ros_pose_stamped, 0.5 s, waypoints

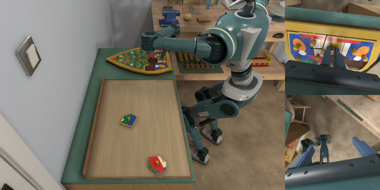R 356 -323 290, 0 0 -100, 0 -100 0, 110. L 420 128 51, 23 16 -96, -59 81 -1, 11. Base. Camera -256 1040 801, 49 -51 -71, -73 -69 0
right_pose: {position: {x: 0.3558, y: -0.3230, z: 0.2900}, orientation: {x: -1.000, y: 0.000, z: 0.000, w: 0.000}}
right_gripper: {position: 0.1100}
left_pose: {position: {x: 0.4204, y: 0.1278, z: 0.0511}, orientation: {x: -0.309, y: 0.940, z: 0.042, w: 0.136}}
left_gripper: {position: 0.0112}
base: {forward: 0.0000, left: 0.0000, turn_left: 0.000}

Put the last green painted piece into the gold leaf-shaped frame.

right_pose: {position: {x: 0.3559, y: -0.3230, z: 0.2899}, orientation: {x: -1.000, y: 0.000, z: 0.000, w: 0.000}}
left_pose: {position: {x: 0.4204, y: 0.1278, z: 0.0501}, orientation: {x: -0.310, y: 0.940, z: 0.041, w: 0.136}}
left_gripper: {position: 0.0282}
base: {forward: -0.0001, left: 0.0000, turn_left: 0.000}
